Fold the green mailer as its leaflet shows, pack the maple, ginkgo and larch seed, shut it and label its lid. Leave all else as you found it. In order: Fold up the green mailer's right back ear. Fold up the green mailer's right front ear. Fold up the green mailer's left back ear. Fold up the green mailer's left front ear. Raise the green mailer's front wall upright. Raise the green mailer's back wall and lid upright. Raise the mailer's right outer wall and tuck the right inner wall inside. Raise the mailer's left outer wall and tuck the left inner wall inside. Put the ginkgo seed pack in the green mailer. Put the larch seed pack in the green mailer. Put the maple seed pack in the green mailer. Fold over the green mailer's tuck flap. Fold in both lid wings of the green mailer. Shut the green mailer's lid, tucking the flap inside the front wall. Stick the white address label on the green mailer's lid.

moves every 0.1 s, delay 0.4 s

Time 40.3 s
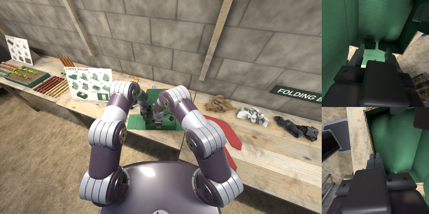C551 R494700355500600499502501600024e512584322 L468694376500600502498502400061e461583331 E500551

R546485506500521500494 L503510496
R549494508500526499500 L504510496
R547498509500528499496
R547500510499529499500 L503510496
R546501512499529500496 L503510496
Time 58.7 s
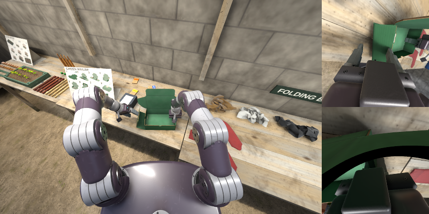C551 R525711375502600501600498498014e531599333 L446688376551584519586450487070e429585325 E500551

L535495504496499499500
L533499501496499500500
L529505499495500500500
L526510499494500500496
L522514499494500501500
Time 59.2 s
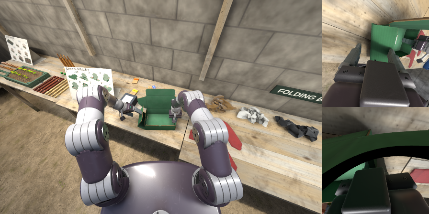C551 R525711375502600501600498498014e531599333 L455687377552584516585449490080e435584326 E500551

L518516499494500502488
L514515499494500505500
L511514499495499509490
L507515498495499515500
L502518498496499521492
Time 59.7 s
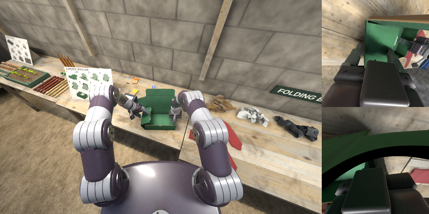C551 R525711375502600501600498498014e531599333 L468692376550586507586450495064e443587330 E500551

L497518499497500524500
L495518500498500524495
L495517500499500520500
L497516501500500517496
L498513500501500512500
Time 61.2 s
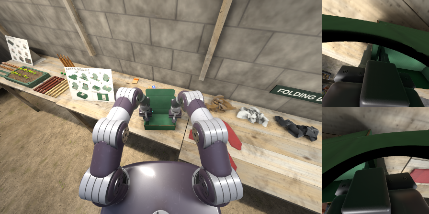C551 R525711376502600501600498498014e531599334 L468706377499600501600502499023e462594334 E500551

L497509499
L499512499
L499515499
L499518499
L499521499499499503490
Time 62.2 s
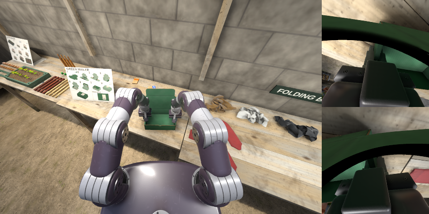C551 R525711377502600501600498498014e531599335 L467707378498600502600502499013e462595335 E500551

hold
R499505500499499498513 L500511499498499502514
R498496502499499499514 L500503499498499501515
R498480502499499500500 L501479502500499498500
R497462500500500502500 L501466498500499497500
R498449497 L500455496
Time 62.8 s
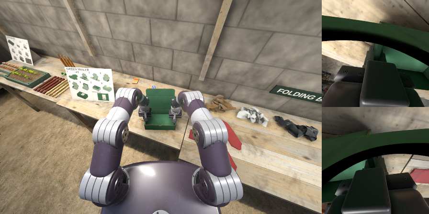C551 R525711376502600501600498498014e532599334 L467708376497600501600503499026e462597335 E500551

R500450496 L500453496500500499500
R501465498500500500500 L501467498
R501485500500500500472 L500485500499500500472
R500499501 L500498501
R500505500 L500505500
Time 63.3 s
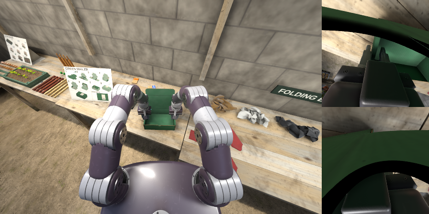C551 R524695375500600501600500499028e532584327 L467695375500600500600500500028e461582329 E500551

R500509498 L500510499
R500512498 L500512498
R500512499 L500512498
R500511499 L500511499
L500511499500500500500
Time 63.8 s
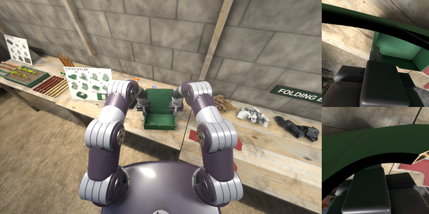C552 R524690375500600500600500499000e533583327 L467690375500600500600500500000e461582328 E500551

R501509499499500500510 L499508499500500500510
R506494497499501500507 L493493501500499500509
R514479493499503500520 L482477504502498500519
R525475487501506500500 L468471510505496499500
R536481478501508500523 L456478510507494499534
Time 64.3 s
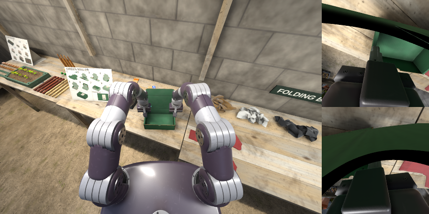C551 R524692377500600501600500499000e532585330 L468693377500600501600500500000e461584331 E500551

R542489475500510499500 L451487512507493500500
R544492477499511499516 L450489516507493501523
R545493478499512500500 L450494517503494502500
R545493478500512500516 L453498515499495501505
R544493478500513499500 L471505508493498500500
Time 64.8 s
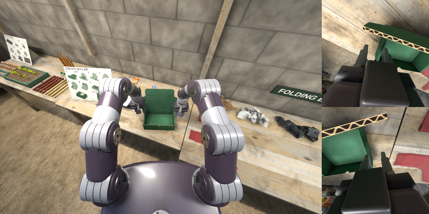C551 R536684369499600501599501490036e541573322 L454683380501600507600498506048e450576326 E500551

R543493477500513499508 L488509503490500500500
R536494481499511500500 L499508500492501500500
R527495486499508500500
R514497492500504499500
hold
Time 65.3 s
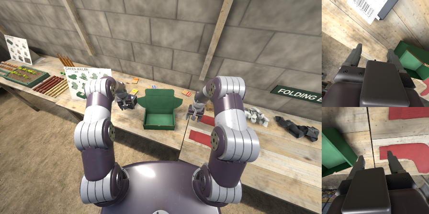C551 R560681357500600501594500466076e554567315 L433683386500600503599499514076e441583330 E500551

hold
hold
hold
L500499499
R501499498 L500498498
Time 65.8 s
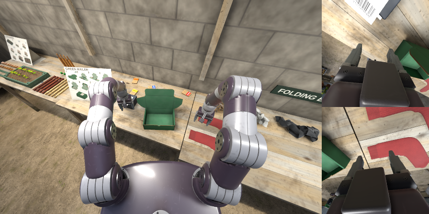C551 R567679353500600501591500460076e557565313 L433684387500600500599500513076e440585331 E500551

R501499498
L499499498
hold
hold
hold
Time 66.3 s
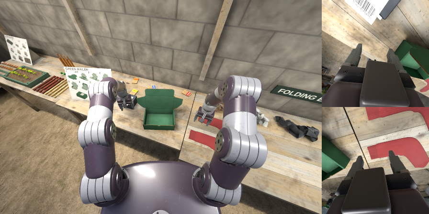C551 R567679353500600500591500460076e558565313 L433684386500600500599500513076e440584331 E500551

B501502498
B503508494
B506517487
B509526479
R497499500 B512534472
B515542466
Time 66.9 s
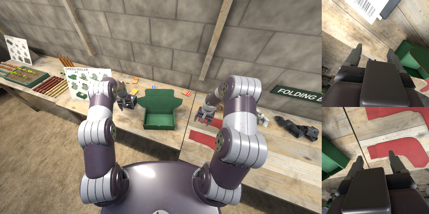C551 R567679353500600501591500460076e557565313 L432684386500600500599500513076e439584331 E500551

B518549461
B520554456
B523559452
B525564448
B526566446
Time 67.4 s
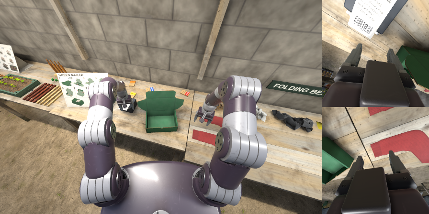C551 R567680353500600501591500460076e557565313 L432684387500600500599500513076e440585331 E500551

B526567445
B526568444
B525566445
B525564447
B524562450
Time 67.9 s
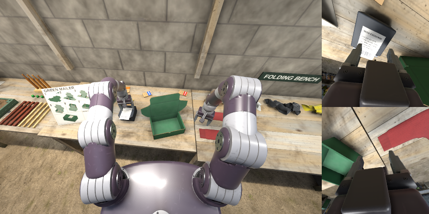C551 R568680353500600500591500460076e558565313 L433684387500600500599500513076e440585331 E500551

B522557454
B519550459
L503498498 B517545463
B513537470
B510529476
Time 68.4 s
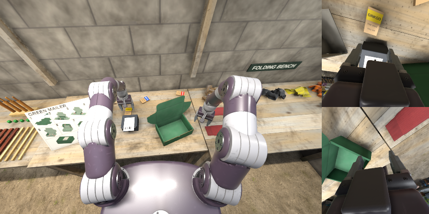C552 R568679353500600500591500460076e559565313 L433684386500600500599500513076e441584331 E500551

B507520484
B504511491
hold
hold
hold
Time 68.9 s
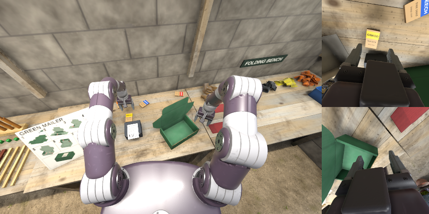C552 R568679353500600500591500459076e559565312 L434684386500600500599500513076e441584331 E500551

hold
hold
L495517497500499500500
L493532494500498500500
L493533494500498500500
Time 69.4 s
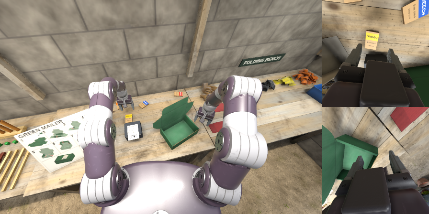C551 R567680353500600501591500460076e557565313 L433684386500600500599500513076e440584331 E500551

L494523496501498500500
L496512497
hold
hold
hold
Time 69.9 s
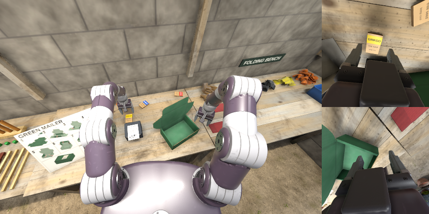C552 R568680353500600500591500460076e558565312 L430696384500600500599500516076e438592333 E500551

L501512493
L501525488499501501500
L501529489
L501522496500501500500
L500516498
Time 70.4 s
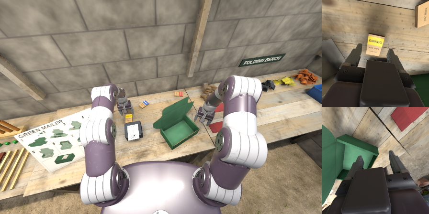C551 R567680353500600500591500460076e558565313 L430701383500600500599500516076e438593333 E500551

L500511499
hold
L500501499
hold
L500499499500500500477
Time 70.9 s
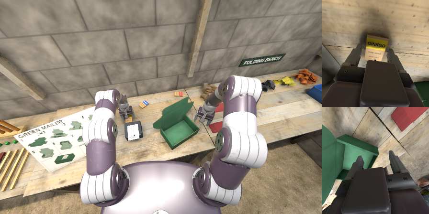C551 R568680353500600500591500460076e558565313 L430710381500600499599500515076e438601335 E500551

L500499499
hold
hold
L500496499
L503477498501499500497
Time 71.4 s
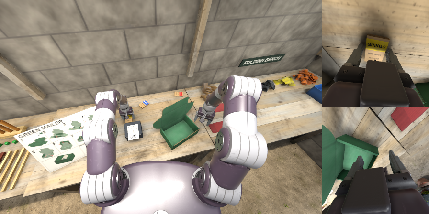C551 R568680353500600500591500460076e558565313 L430711381500600499599500515055e438601335 E500551

L507456496503499500500
L517447492506498501500
L527450488509497501500
L533454485510497500500
L535456484511497499500
L536455485511497498500
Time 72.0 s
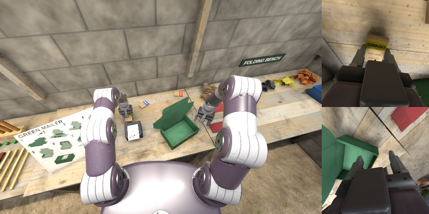C552 R568680353500600500591500460076e558565312 L432699380500600503599500516055e441587330 E500551

L536455484511497497500
L535456484511498496500
L535456484511498495500
L536456484511498494500
L536456485511499494500
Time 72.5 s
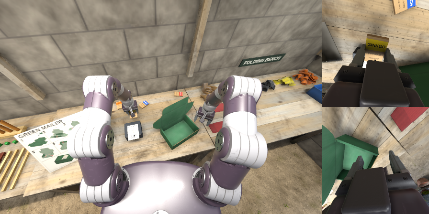C551 R567680353500600500591500460076e558565313 L449676373499598522598496521055e451563315 E500551

L536456485511499493500
L536456484510500492500
L537456483509500491500
L538457481508500490500
L538464475505501490500
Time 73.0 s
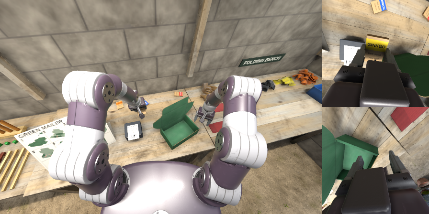C551 R567680353500600500591500460076e557565313 L469652365508590543596481522055e456548294 E500551

Re500500499 L538472467502503491500e497487468
L538482459497504493500
L537493454493504495500
L536507455489504497500
L535519462486503499500
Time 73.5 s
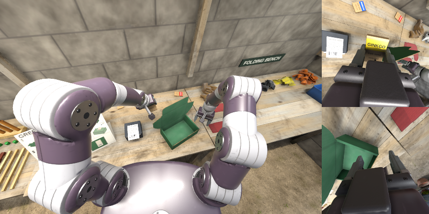C551 R567680353500600500591500460076e557566313 L485634356520582553592466519055e455540274 E500551

L532535477484499501500
L527546492484495503500
L523552502484493505500
L521553506485492505500
L520553507486492506500
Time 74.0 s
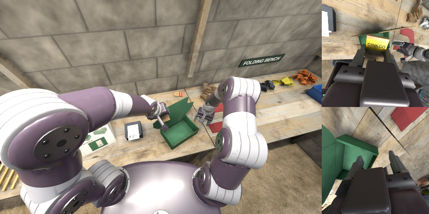C551 R568680354500600500591500460076e558566314 L503637337526588539591464520055e459540274 E500551

L519552507487491506500
L519553507487491507500
L518551507488491507500
L514542506491493506500
L510531504494495505500
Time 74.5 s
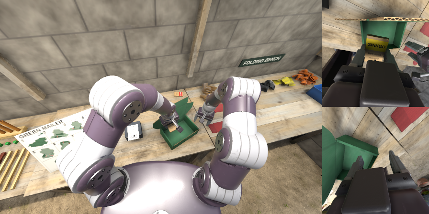C551 R567680353500600501591500460076e557566313 L514664338513598516590482540055e480556296 E500551

L505516502
hold
L499499499501499499500
L499499499
L499499499500500500500
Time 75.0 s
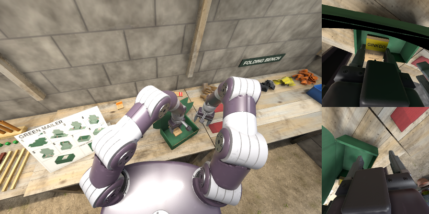C551 R567680353500600501591500460076e557566312 L522685341500600499585501553055e492574308 E500551

hold
hold
R504486517507500498504 L500519500
R509474534513499497508 L499539500
R512469544516499496500 L499550499
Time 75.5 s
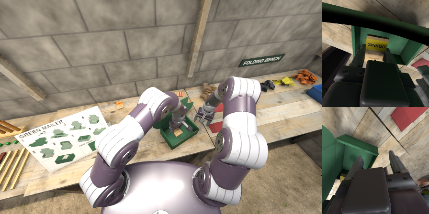C551 R567680353500600500591500460076e557566313 L522686341500600500584500554055e492574308 E500551

R513473545515499496504 L499546500501501499500
R514477547513499495500 L499535499
R513484548510499495504 L499521499
R513491550507498496500 L499512499
R513498549505498496500 L499508499500500500513
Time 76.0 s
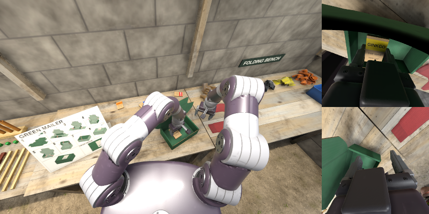C551 R572670370505598520592503461088e557563311 L522704342500600499585501553055e496588313 E500551

R512501541503499496500
R508502530502499497500 L499497499
R503500514 L499476499
R500499503 L499456498
L498445498
